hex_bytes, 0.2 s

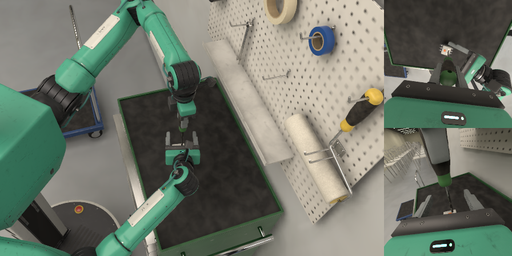R 16 1003 665, -5 26 96, 100 -1 6, 80. L 17 902 660, 0 100 0, 29 0 -96, 32. Camera 1168, 4 82 57, 100 -5 0

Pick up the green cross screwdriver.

6898237108637307E24538108A98398037FC7A5FFF
